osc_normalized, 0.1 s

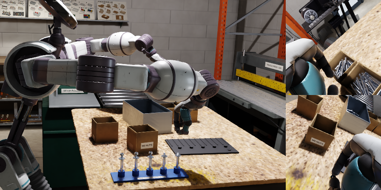R 655 -269 139, -8 -8 -99, -26 96 -6, 0, tips 24 43 133, 27 70 135, 9 56 79. L 616 423 222, 0 0 -100, -100 0 0, 8, tips 24 -38 133, 26 -79 136, 9 -54 93. Base. Camera 481 -1726 615, 1 98 -21, 100 0 4

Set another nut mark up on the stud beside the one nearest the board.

[-0.074, -0.135, -0.004, -0.012, 0.014, -0.012, 1.00, 0.000, 0.000, 0.000, 0.000, 0.000, 0.000, 0.000, 0.000, 0.000, 0.000, 0.000, 0.000, 0.000, 0.000, 0.000, 0.87, 0.000, 0.000, 0.000, 0.000, 0.000, 0.000, 0.000, 0.000, 0.000, 0.000, 0.000, 0.000]
